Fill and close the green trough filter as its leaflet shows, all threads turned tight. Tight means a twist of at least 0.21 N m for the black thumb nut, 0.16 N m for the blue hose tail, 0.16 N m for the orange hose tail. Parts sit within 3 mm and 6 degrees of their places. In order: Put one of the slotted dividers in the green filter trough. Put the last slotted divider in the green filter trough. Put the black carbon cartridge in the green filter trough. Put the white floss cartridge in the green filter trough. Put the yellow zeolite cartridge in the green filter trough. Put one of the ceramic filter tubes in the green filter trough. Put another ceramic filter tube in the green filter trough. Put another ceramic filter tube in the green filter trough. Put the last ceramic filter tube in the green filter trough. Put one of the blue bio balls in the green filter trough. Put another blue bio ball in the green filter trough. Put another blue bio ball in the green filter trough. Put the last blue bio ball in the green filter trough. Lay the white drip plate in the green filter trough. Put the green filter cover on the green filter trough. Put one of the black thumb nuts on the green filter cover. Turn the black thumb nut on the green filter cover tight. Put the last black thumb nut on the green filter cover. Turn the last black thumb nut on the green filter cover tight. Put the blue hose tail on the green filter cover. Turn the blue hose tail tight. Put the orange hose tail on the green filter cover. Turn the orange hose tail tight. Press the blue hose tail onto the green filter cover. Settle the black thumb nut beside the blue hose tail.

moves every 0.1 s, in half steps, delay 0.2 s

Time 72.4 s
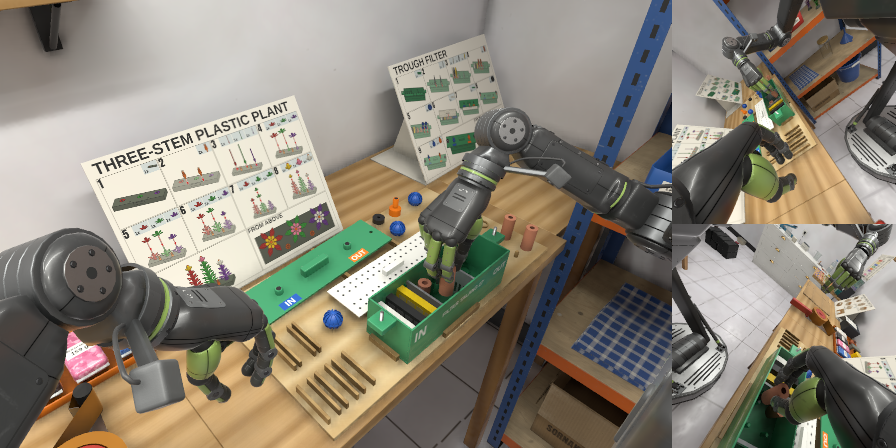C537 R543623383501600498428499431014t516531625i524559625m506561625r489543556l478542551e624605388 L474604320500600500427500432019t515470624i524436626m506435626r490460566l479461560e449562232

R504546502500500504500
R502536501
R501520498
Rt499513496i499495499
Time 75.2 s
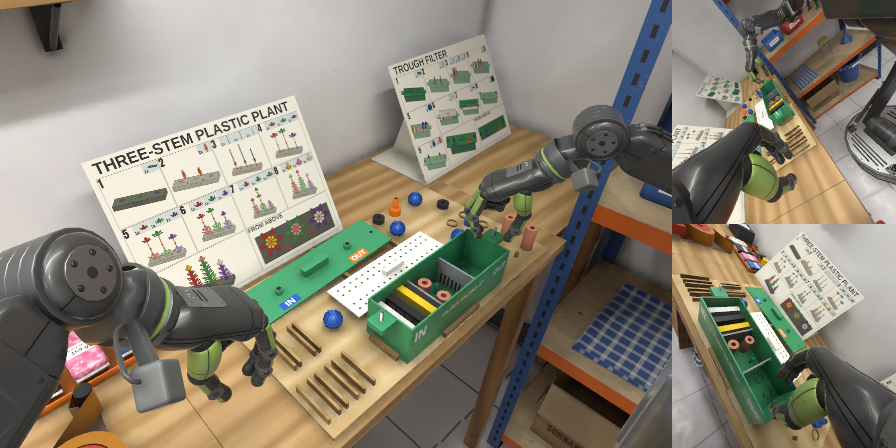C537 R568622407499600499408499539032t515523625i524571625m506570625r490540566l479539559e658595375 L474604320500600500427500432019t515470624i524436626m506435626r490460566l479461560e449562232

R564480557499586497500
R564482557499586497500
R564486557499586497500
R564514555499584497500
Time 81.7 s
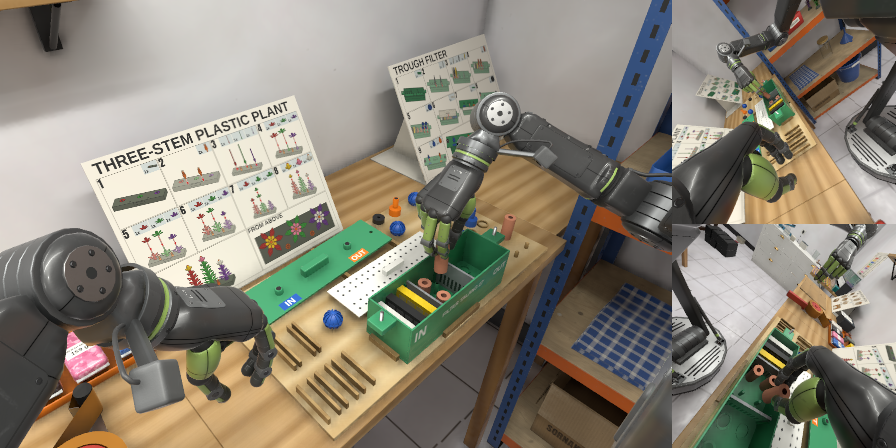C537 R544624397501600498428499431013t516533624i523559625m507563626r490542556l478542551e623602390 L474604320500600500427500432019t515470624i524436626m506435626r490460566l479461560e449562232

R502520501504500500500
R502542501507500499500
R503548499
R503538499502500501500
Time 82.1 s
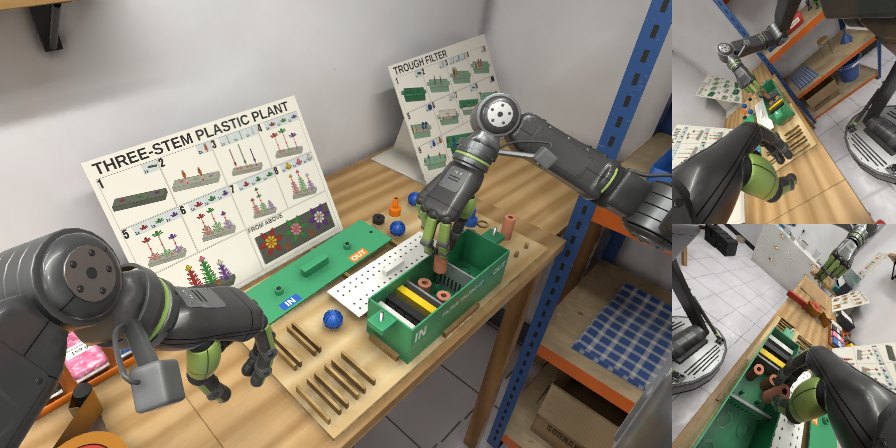C537 R544625397500600499428500431013t516533624i524558625m506562625r490543556l478542550e623602390 L474604320500600500427500432019t515470624i524436626m506435626r490460566l479461560e449562232

R503522499
R501506498
hold
hold
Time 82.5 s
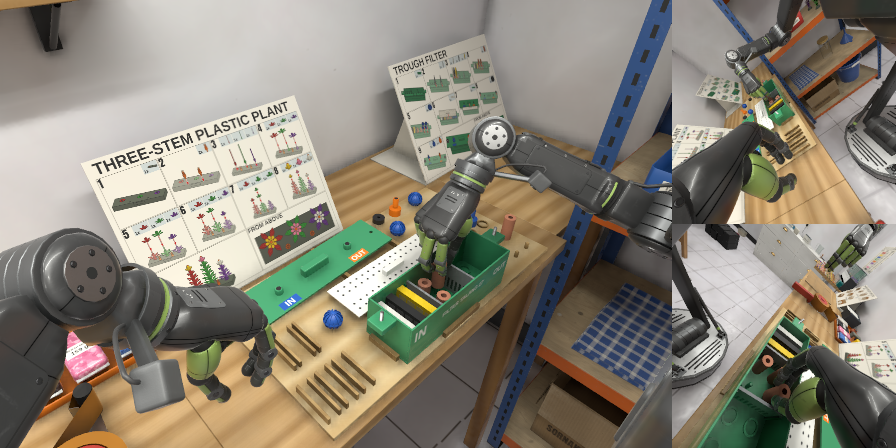C537 R544634398501600501428501431013t516533624i524558625m506562625r490543556l478542550e625605388 L474604320500600500427500432019t515470624i524436626m506435626r490460566l479461560e449562232

Rt500508498i499498499m500494497
Rt500503499i500499499m500498499
Rt500499500i500501500m500501500
Rt500497500i500503500m500503500
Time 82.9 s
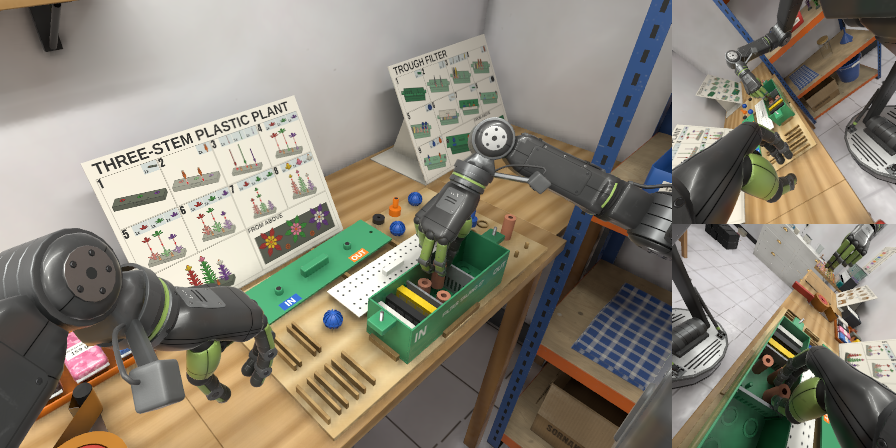C537 R544634398500600501428501431013t516532625i524559625m506563625r490543556l478542550e625605388 L474604320500600500427500432019t515470624i524436626m506435626r490460566l479461560e449562232

Rt500495500i500505500m500505500
Rt500491500i500512500m500509500r500498503l500498504
Rt500493500i500509500m500505500r500497504l500499503
Rt499493500r500498507l501498506
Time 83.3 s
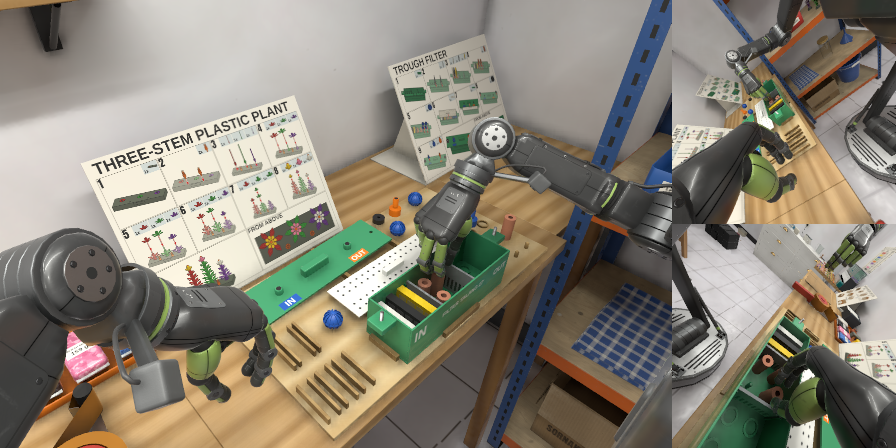C537 R544634398500600501428501431021t515529624i524563625m506567625r490543556l478542551e625605388 L474604320500600500427500432019t515470624i524436626m506435626r490460566l479461560e449562232

Rr500500504l501499502
Rt500499500r500500503l501498503
Rt500501500r500500502l501499503
hold
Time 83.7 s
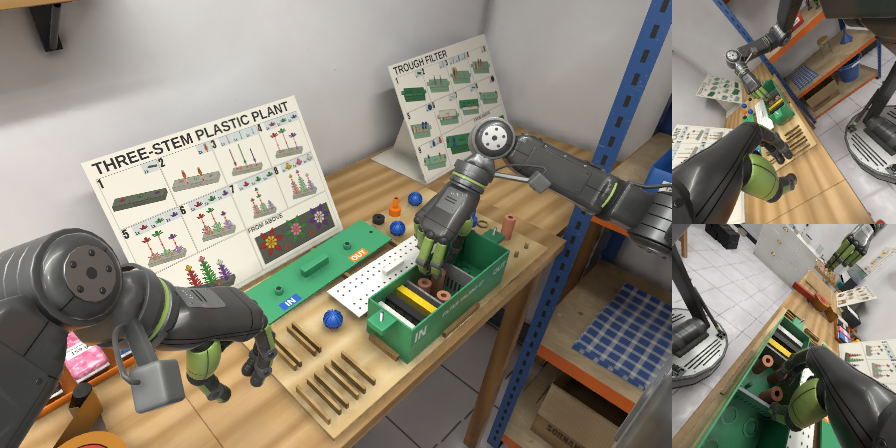C537 R544634398500600502428501431034t515522624i524570625m506571625r490541562l479540556e625605388 L474604320500600500427500432019t515470624i524436626m506435626r490460566l479461560e449562232

R503490499r500500502
R507462504500506500500r500500502l500500501
R514432512500516500500
R536426535500542500500
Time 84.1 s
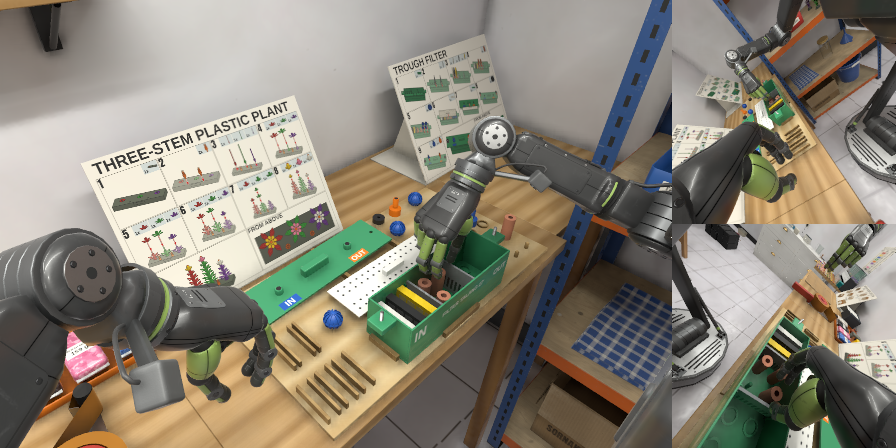C537 R544632398501600501427501432033t515523624i524570625m506571625r490541565l479539559e625605388 L474604320500600500427500432019t515470624i524436626m506435626r490460566l479461560e449562232

R558440556500568500500
R572466568500582500500
R575492572499584502500e591470470
R577504573499586502500e583472465
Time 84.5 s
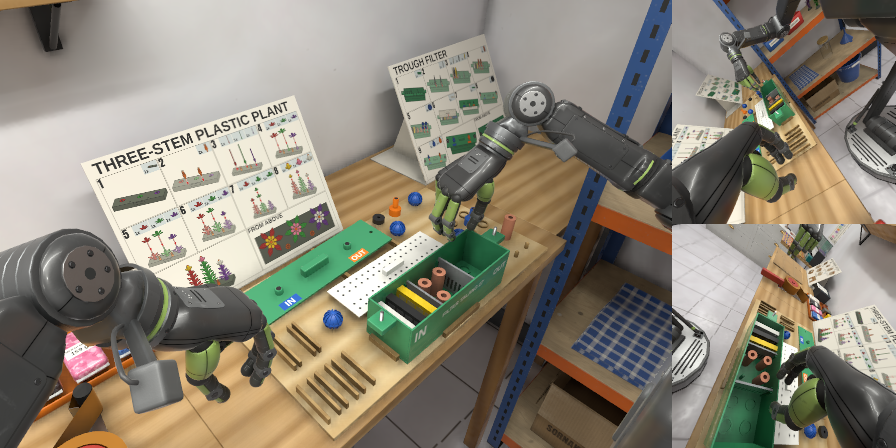C537 R553619407501600501407502463033t515523624i524570625m506571625r490541566l479539559e634598389 L474604320500600500427501432019t515470624i524436626m506435626r490460566l479461560e449562232

R575506572500586500500
R573504571500586500500
R573506571500586500500
R575514572500586500500e526504473
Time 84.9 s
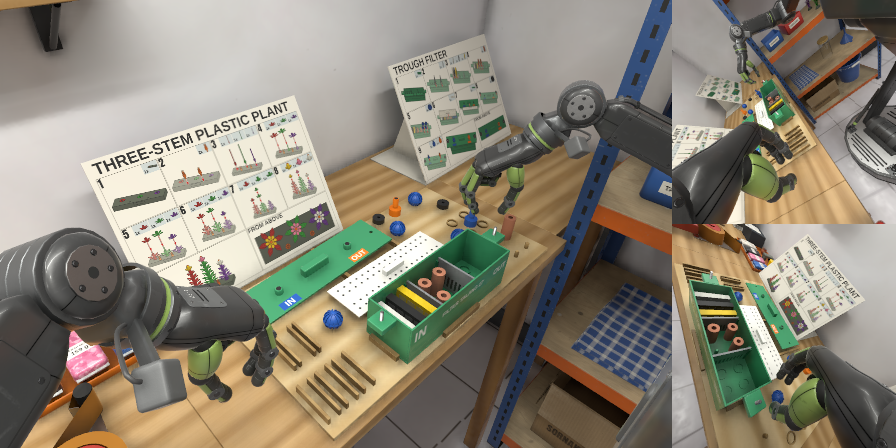C537 R569620423501600499403501526033t515523624i524570625m506571625r490541566l479539559e652591382 L474604320500600500427500432019t515470624i524436626m506435626r490460566l479461560e449562232

R570528568500582500500
R553546549501562498500
R534556530503538499500
R515540510501518498500
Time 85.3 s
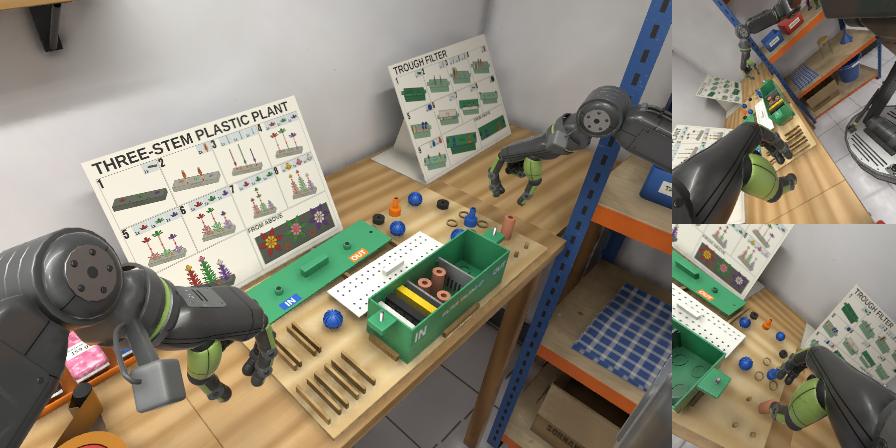C537 R584625438500600498436501577033t515523624i524570625m506571625r490541566l479539559e659591376 L474604320500600500427500432019t515470624i524436626m506435626r490460566l479461560e449562232

R504516500
hold
hold
hold
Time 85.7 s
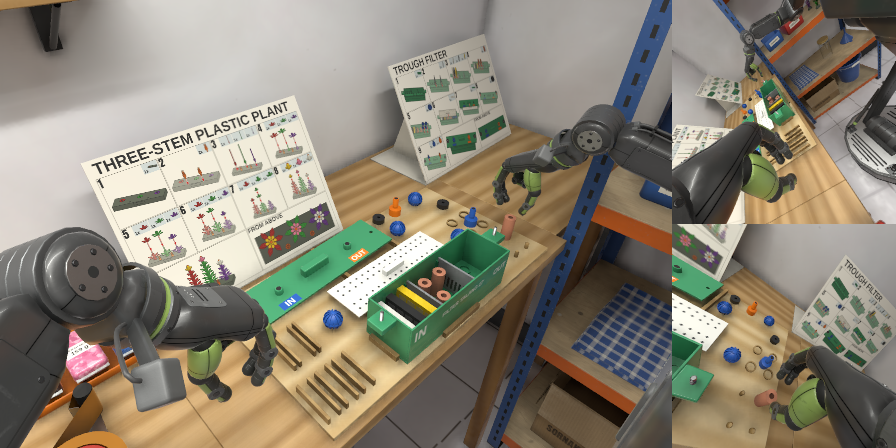C537 R587632441500600498445501584033t515523624i524570625m506571625r490541566l479539559e659595374 L474604321500600500427500432019t515470624i524436626m506435626r490460566l479461560e449562232

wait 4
R499518497
R499536497
R500538496
R502528496
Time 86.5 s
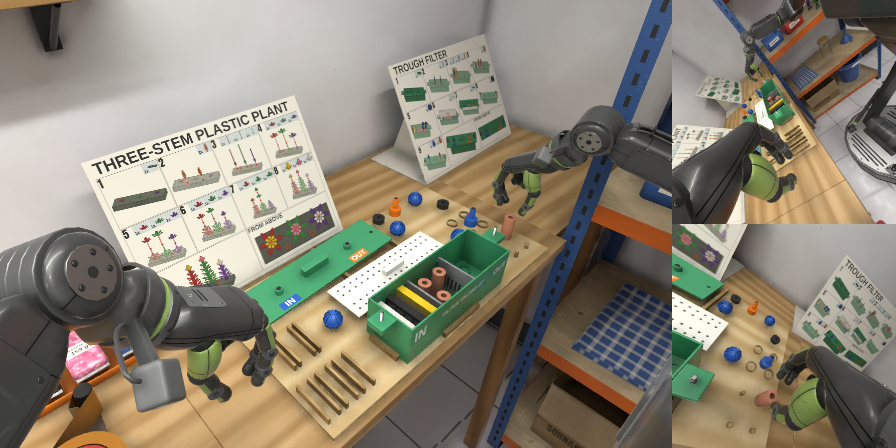C537 R587633441500600498445502584033t515523624i524570625m506571625r490541566l479539559e658596374 L474604320500600500427500432019t515470624i524436626m506435626r490460566l479461560e449562232

R501514498
hold
hold
hold
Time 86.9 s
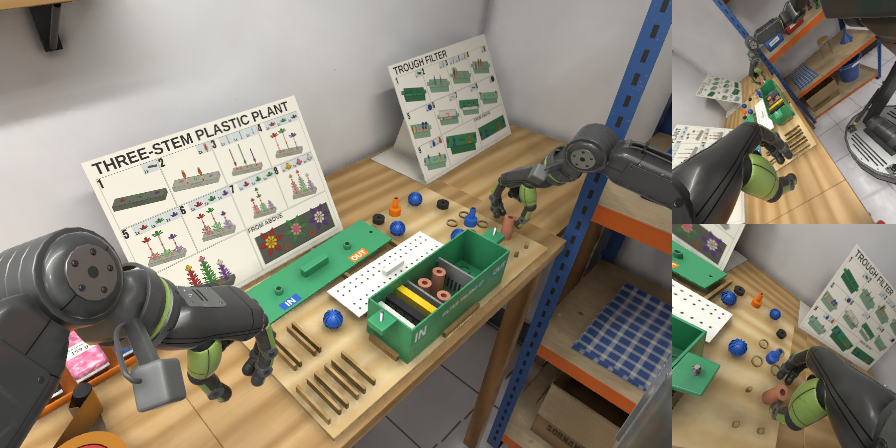C537 R587640441500600498445502584033t515523624i524570625m506571625r490541566l479539559e658598372 L474604321500600500427500432019t515470624i524436626m506435626r490460566l479461560e449562232

Rt500505500i500496500m500495500
hold
Rt500505500i500496500m500495500
Rt500504500i500496500m500495500
Rt500504500i500496500m500495500
Rt500504500i500496500m500495500
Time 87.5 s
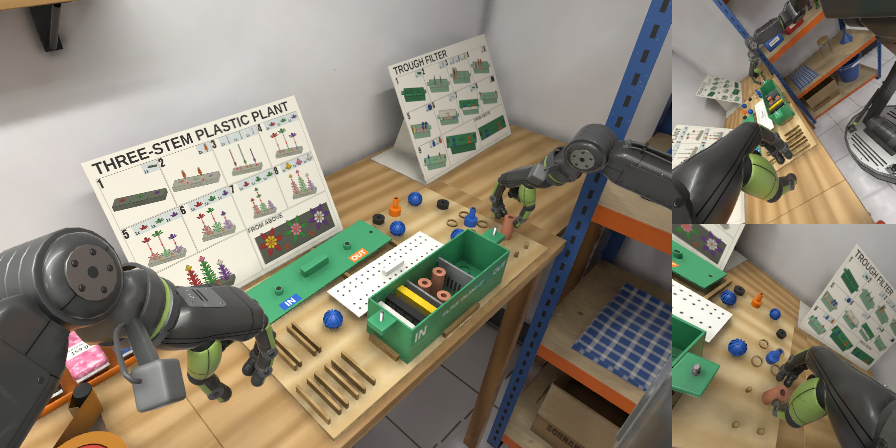C537 R587640441500600498445502584024t515528624i524567625m506566625r490541566l479539559e658598372 L474604320500600500427500432019t515470624i524436626m506435626r490460566l479461560e449562232

Rt500499500i500496500m501500500
Ri500496501
Ri500495500
Ri499494500
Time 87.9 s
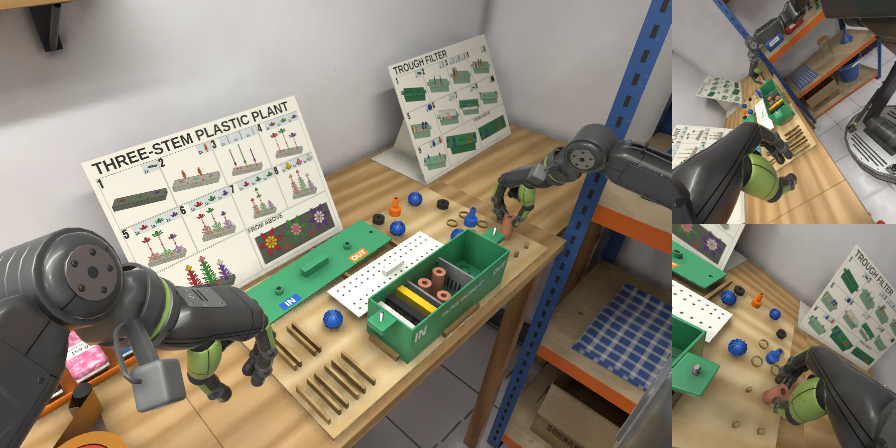C537 R587640441500600498445502584018t515530625i524562625m506562626r490541566l479539559e658598372 L474604320500600500427500432019t515470624i524436626m506435626r490460566l479461560e449562232

Ri499493500
Rt500503500i499499500m499499500
Rt500508498i499498498m499497499r500500499l500501499
Rt501509498r500500497l500500498
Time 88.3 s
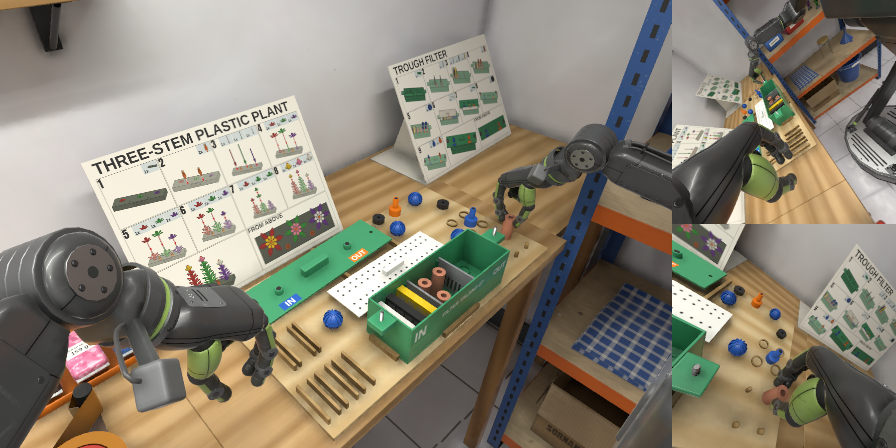C537 R587640441500600498445501584017t515528625i524557626m507563625r490541566l479539559e658598372 L474604321500600500427500432019t515470624i524436626m506435626r490460566l479461560e449562232

R501484498t501509498i500495498m500496499l501500497
R501458498m500495498r500500497l501500497
R499424497502498501500t501508498i499494498r500500497
R497394494r500500497l500500498
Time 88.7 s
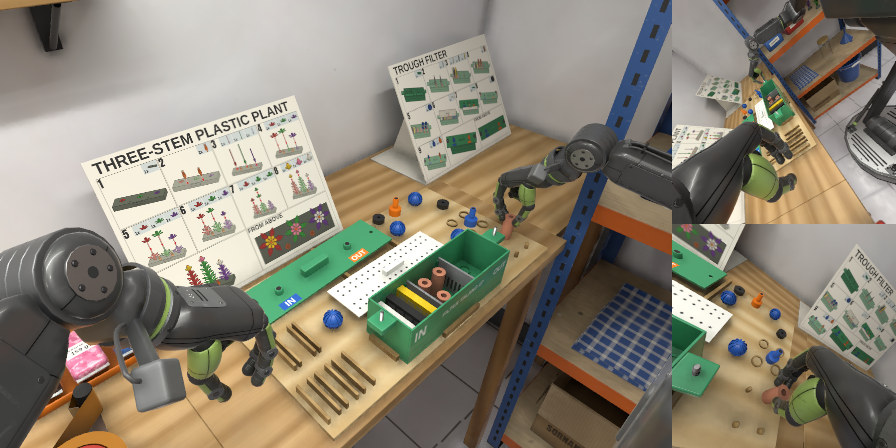C537 R587639441500600498445502584015t515530624i524558625m506562625r490541563l479539557e658598372 L474604321500600500427500432019t515470624i524436626m506435626r490460566l479461560e449562232

R486388479500482500500t501509498r500500497l500500498
R467404452498454499500i499495499r500500497l500501498
R451434430498434499500t501511497l500501498
R445460420499424502500t501512497i499494498m500495498r500501498
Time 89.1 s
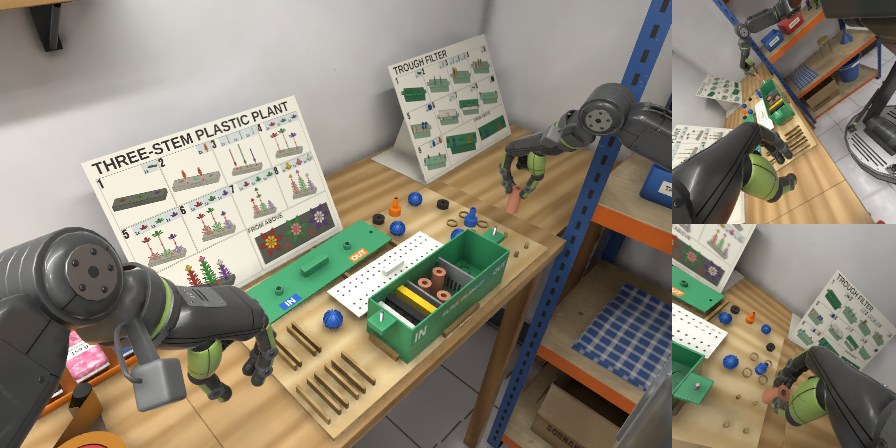C537 R586620439500600499440501580014t515530624i524556625m506561625r490540560l479539554e659590376 L474604321500600500427500432019t515470624i524436626m506435626r490460566l479461560e449562232

R443480417499420502500m500494498l500501498
R443486417497418501500t502512497r499501498e478492524
R442488419497420501500l500501499e461508531
R440488418499420502500r499501499l500501499e443526535
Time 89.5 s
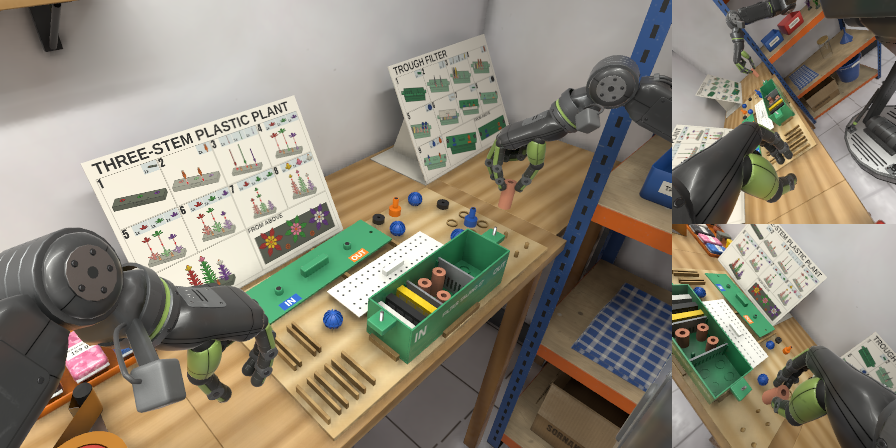C537 R575610424501600499408501539013t515530624i524556625m506561625r491541558l479540552e659584380 L474604320500600500427500432019t515470624i524436626m506435626r490460566l479461560e449562232

R440490418499418502500
R441494416497418501500
R443512420497422501500
R448544424499428502500
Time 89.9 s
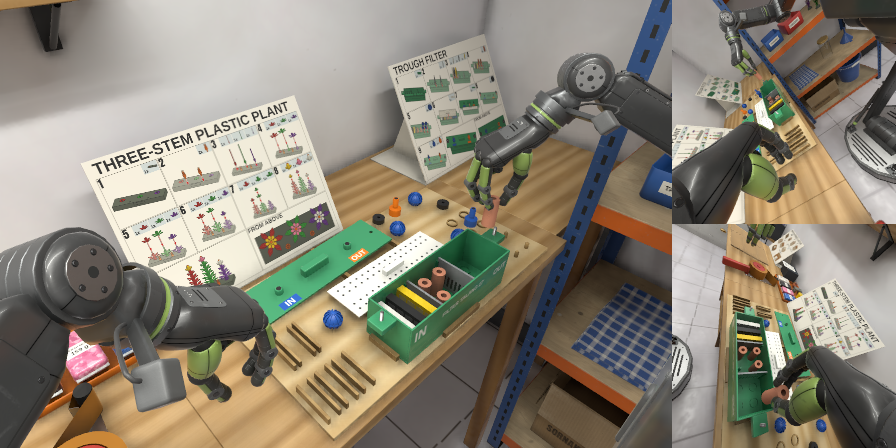C537 R562607407501600499402501481013t515530624i524556625m506561625r490542556l478542551e648588387 L474604321500600500427500432019t515470624i524436626m506435626r490460566l479461560e449562232

R461566442499446502500
R480570469500470500500
R496552486
R503526495t501509498i499495499m500496499r500501500
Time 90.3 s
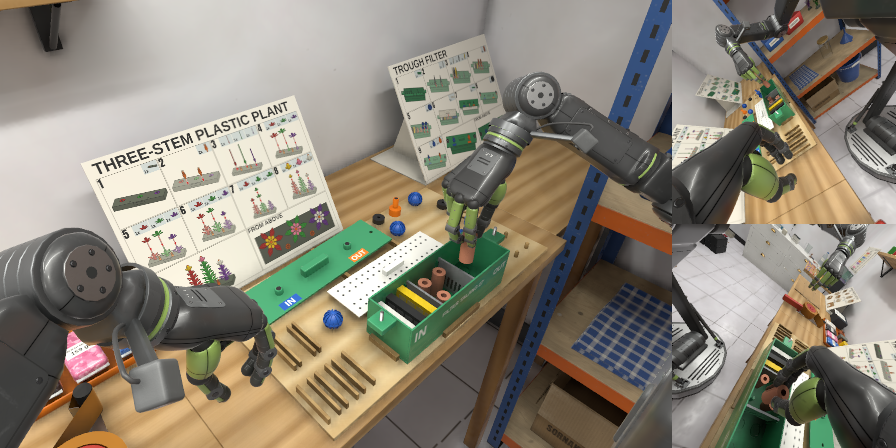C537 R551616391501600499424500434013t515530624i524556625m506561625r490542556l478542551e632597390 L474604320500600500427500432019t515470624i524436626m506435626r490460566l479461560e449562232

R503504499
hold
R500496500500500500500l500500501
hold
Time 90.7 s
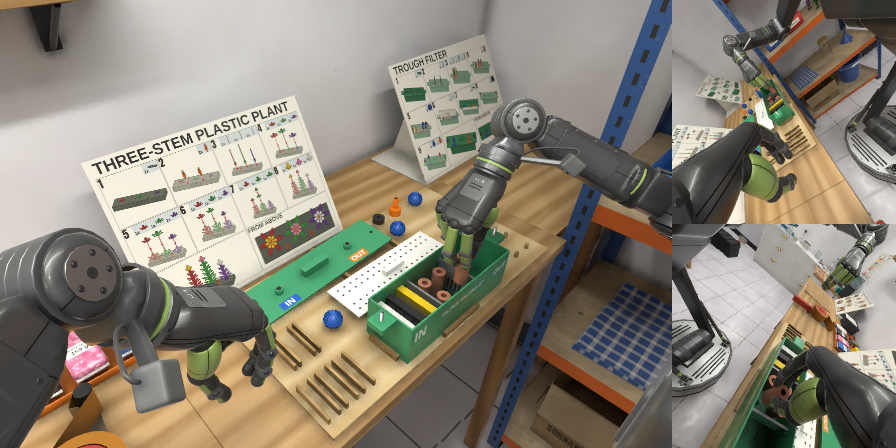C537 R551623390501600499428500431014t515530625i524556626m507562626r490543556l478542551e632600389 L474604320500600500427500432019t515470624i524436626m506435626r490460566l479461560e449562232

R501498498
R501512498
R501536498501500503500
R503548499
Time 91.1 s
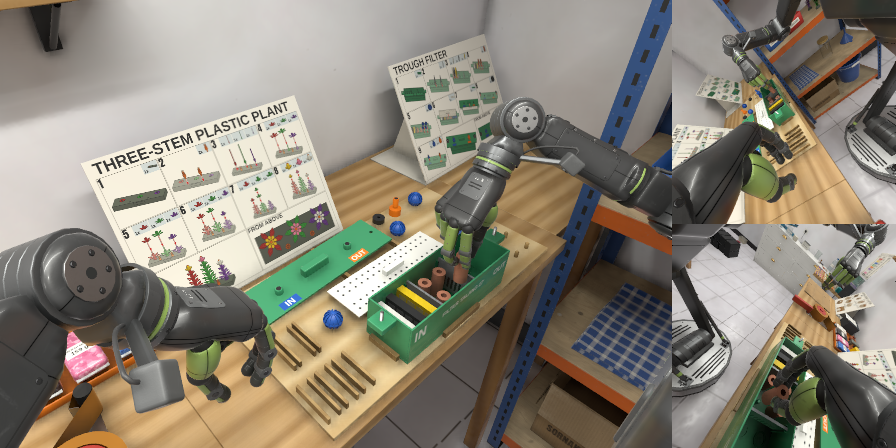C537 R551623390501600499428500431014t515530625i524556626m507562626r490543556l478542551e632600389 L474604320500600500427500432019t515470624i524436626m506435626r490460566l479461560e449562232

R504546497
R502532496
R501514498
hold
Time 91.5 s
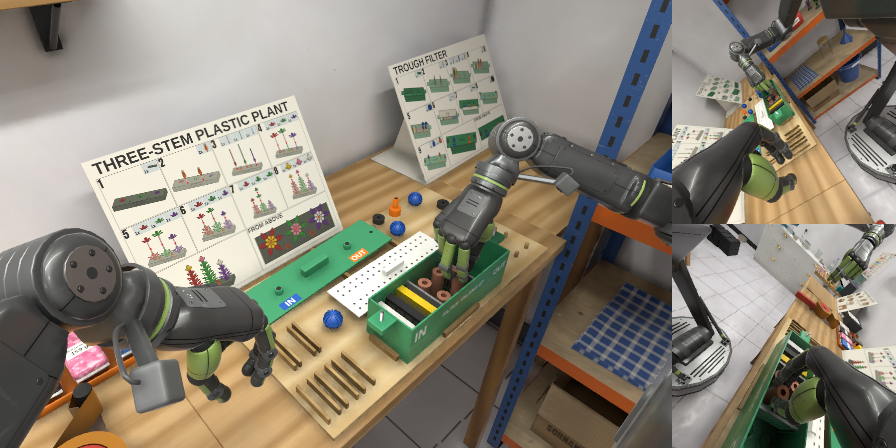C537 R551632390500600499428500431014t515530625i524556626m507562626r490543556l478542551e634603386 L474604320500600500427500432019t515470624i524436626m506435626r490460566l479461560e449562232

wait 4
R503498499
hold
hold
hold
Rt501504499i499498499m500498499
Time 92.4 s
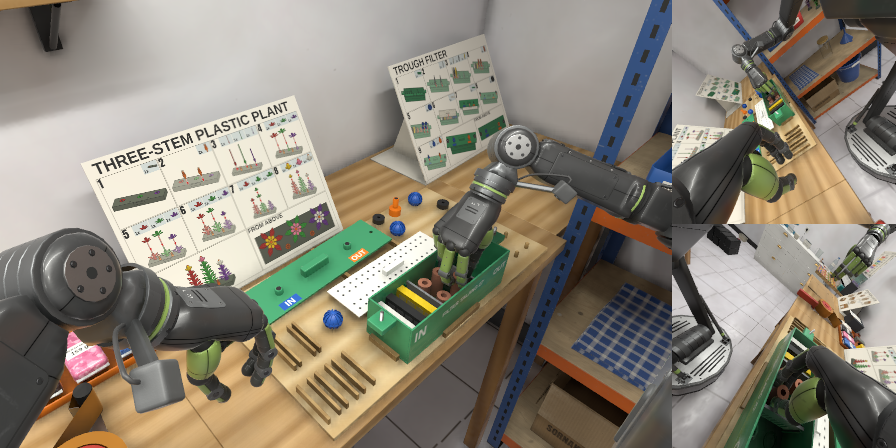C537 R551634390500600499428500431014t515530625i524556626m507562626r490543556l478542551e634603386 L474604320500600500427500432019t515470624i524436626m506435626r490460566l479461560e449562232

Rt500499500i500499500m500499500
Rt500498500i500502500m500502500
Rt500496500i500504500m500505500
Rt500491500i501517500m500511500r500499502l500500501
Rt500486499i499519499m500513499r500498504
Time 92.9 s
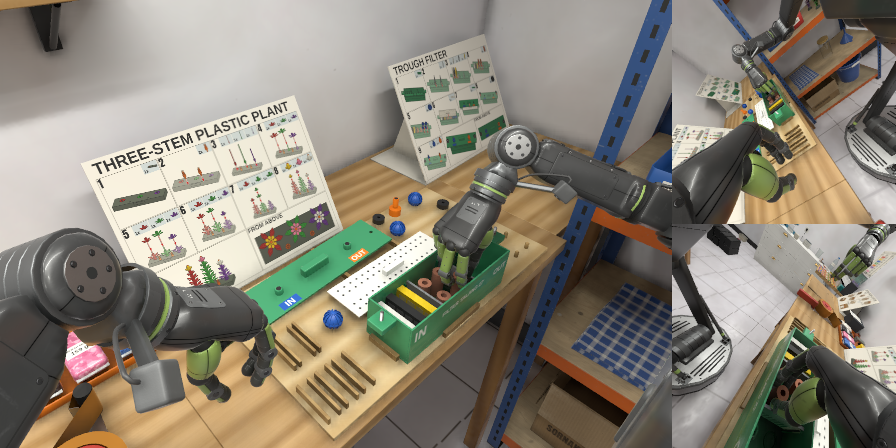C537 R551634390500600499428500431017t515528625i525558626m507563626r490543556l478542551e634603386 L474604320500600500427500432019t515470624i524436626m506435626r490460566l479461560e449562232

Rt500485499i499514499m500509499r500499503l501497504
Rt500490500m500504500r500497504l502497504
Rt500501500i500501500r500498504l501498505
Ri500499500
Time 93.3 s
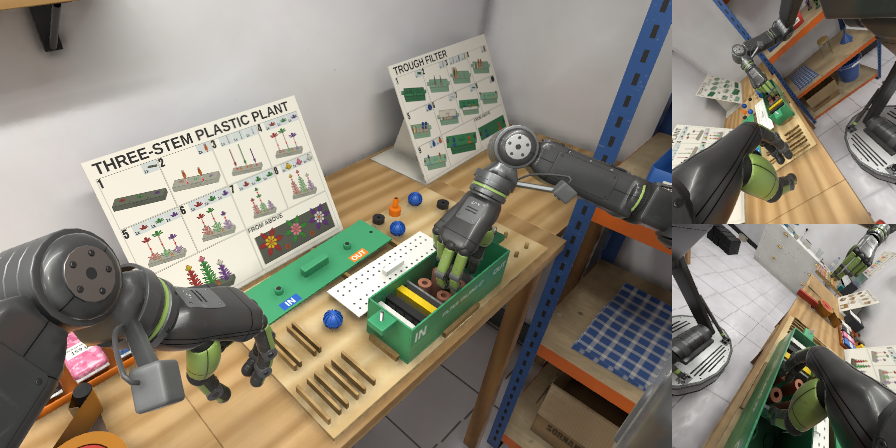C537 R551634390500600499428500431046t515515624i524576625m507575625r490541560l478540554e634603386 L474604320500600500427500432019t515470624i524436626m506435626r490460566l479461560e449562232

Rt500505500r500500502l500501503
Rr500500502l500500502
R502482508500508500500
R506454526500522500500r500501501
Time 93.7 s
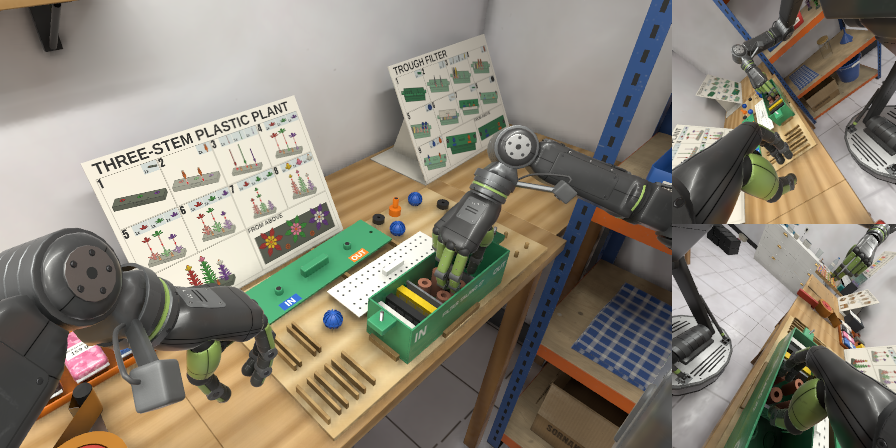C537 R551634390500600499428500431043t515517624i524575625m507576626r490539564l478539558e634603386 L474604320500600500427500432019t515470624i524436626m506435626r490460566l479461560e449562232

R514446555500544500500r500501501
R521466587500568500500
R526488607500582500500
R528502613500588500500
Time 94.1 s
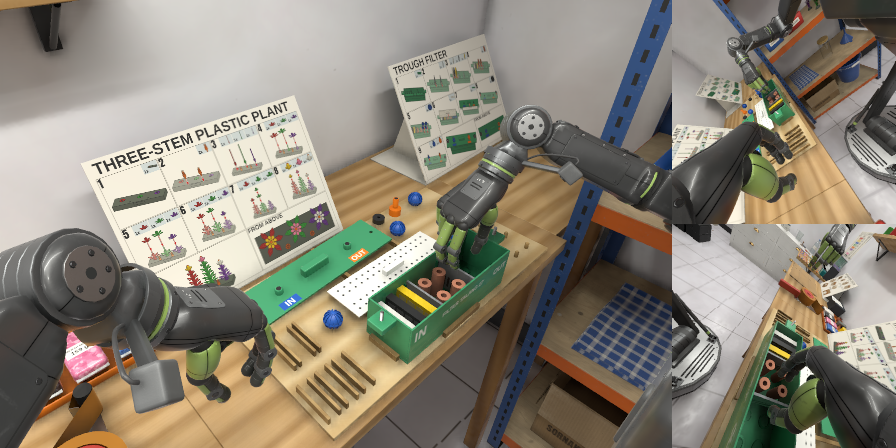C537 R553626399500600499413500450042t515518624i524575625m507576626r490540565l478539559e636600387 L474604320500600500427500432019t515470624i524436626m506435626r490460566l479461560e449562232

R526512612501588498500
R526522612503588499500
R522538594503576499500
R515556560502550501500
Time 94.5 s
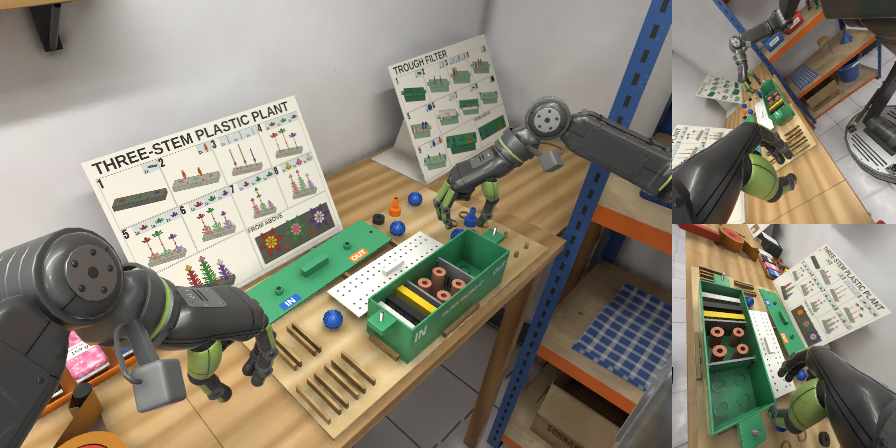C537 R558627423501600498401501513042t515518624i524575625m507576626r490540566l478539559e644596385 L474604320500600500427500432019t515470624i524436626m506435626r490460566l479461560e449562232

R508552532502526501500
R503528511503510499500
hold
hold
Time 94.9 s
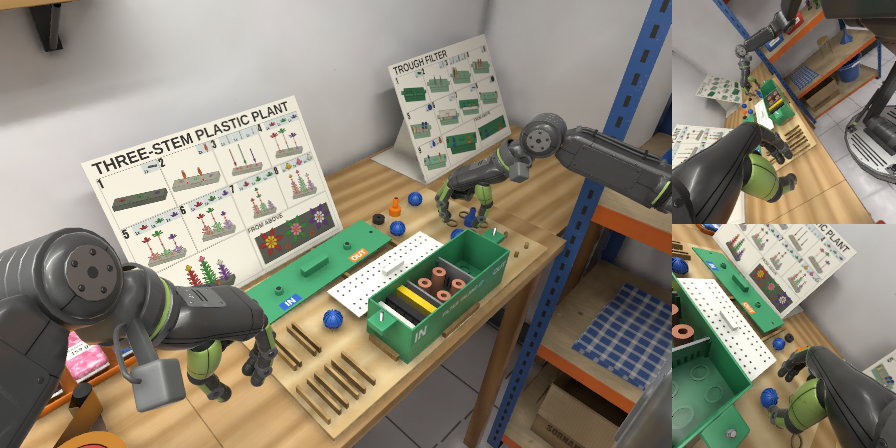C537 R561637435500600498410501544042t515518624i524575625m507576626r490540566l478539559e644599384 L474604321500600500427500432019t515470624i524436626m506435626r490460566l479461560e449562232

hold
hold
R503520499t500498500i500502500m500502500
R502542501
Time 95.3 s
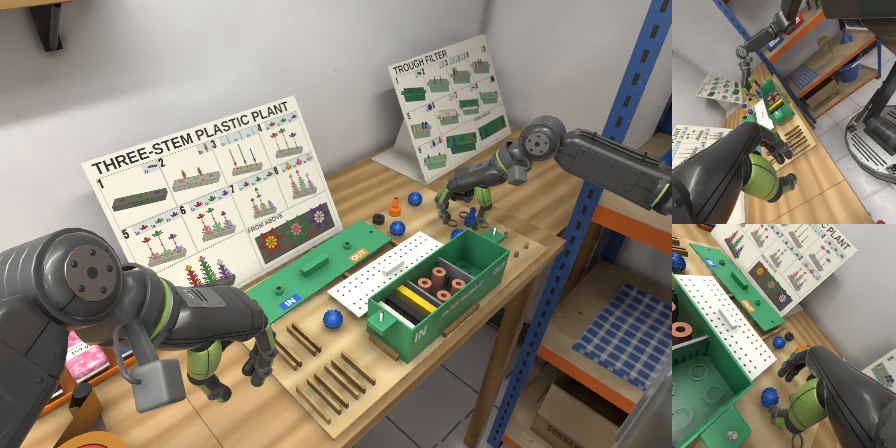C537 R561638435500600499410501544042t515518624i524575625m507576626r490540566l478539559e644599383 L474604320500600500427500432019t515470624i524436626m506435626r490460566l479461560e449562232

R501546498
R501534498
R501516498
hold
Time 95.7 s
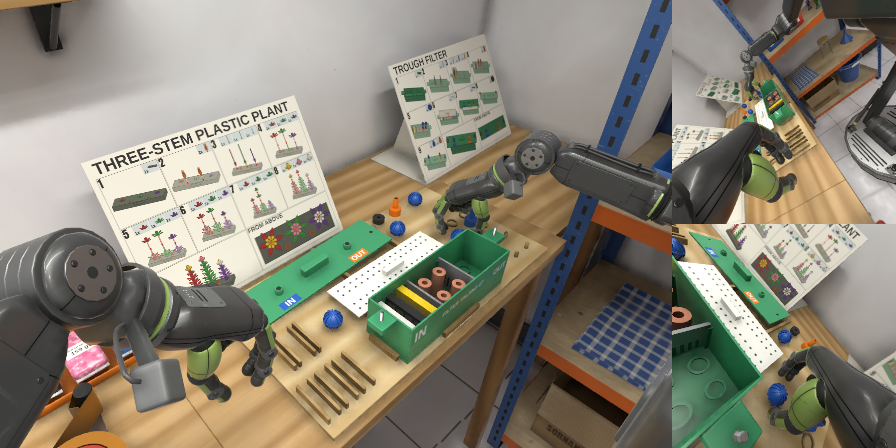C537 R561646435500600498410501544046t515517624i524577625m507578626r490540566l478539559e643602382 L474604320500600500427500432019t515470624i524436626m506435626r490460566l479461560e449562232

hold
Rt500505500i500495500m500494500
hold
Rt500505500i500495500m500494500
Rt500504500i500495500m500494500
